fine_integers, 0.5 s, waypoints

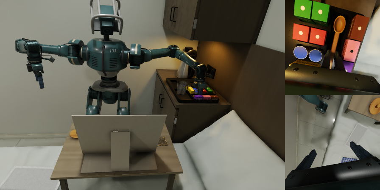R 361 -328 1057, 0 0 -100, 79 61 0, 110. L 138 705 938, -5 20 -98, 99 12 -2, 13. Base. Camera 1298 257 1494, -89 2 -45, -1 100 7
36119,-32781,105658,-13867,-28185,-2,11000,13768,70477,93791,-19628,-22190,-1799,1338,0,0,0

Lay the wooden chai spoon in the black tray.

36117,-32788,105657,-13872,-28169,-27,11000,13781,70471,93393,-19631,-22189,-1809,1839,-4,-2,3
